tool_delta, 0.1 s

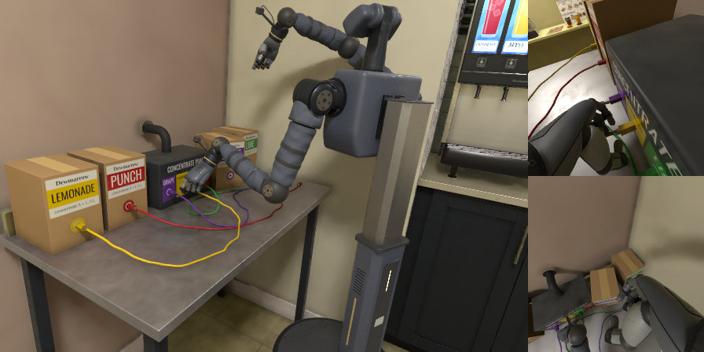R -43 -19 1362, -42 84 -35, -18 30 94, 16, tips 16 25 106, 17 68 108, 6 43 74, -10 40 66, -22 39 60. L -264 467 1206, -27 92 30, 48 -14 87, 16, tips 17 -25 107, 17 -69 108, 6 -44 74, -10 -41 64, -22 -40 57. Base. Camera 523, 2 30 95, 100 -8 0

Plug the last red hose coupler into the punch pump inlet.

R500500500500500500499t500500500i500500500m500500500r500500500l501500500 L500500499500500500499t501500500i500500500m500500500r500500501l500500501 B500500500
